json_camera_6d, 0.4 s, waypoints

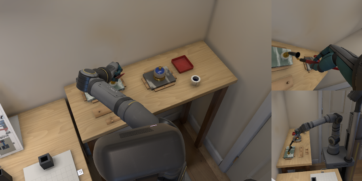R -73 -55 1011, 27 39 88, 41 -87 26, 3, tips 13 28 105, 13 49 105, 6 37 57. Base. Camera 941, -2 -60 -80
{"arm": {"position": [-0.073, -0.055, 1.011], "rotation": [-0.868, -0.294, 0.399, 0.414, -0.873, 0.258], "gripper": 0.003, "thumb": [0.013, 0.028, 0.105], "index": [0.013, 0.049, 0.105], "middle": [0.006, 0.037, 0.057]}, "base": [0.000, 0.000, 0.000]}

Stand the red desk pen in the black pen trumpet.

{"arm": {"position": [-0.075, -0.065, 1.012], "rotation": [-0.816, -0.327, 0.476, 0.443, -0.883, 0.153], "gripper": 0.001, "thumb": [0.014, 0.033, 0.103], "index": [0.014, 0.045, 0.104], "middle": [0.006, 0.037, 0.058]}, "base": [0.000, 0.000, 0.000]}
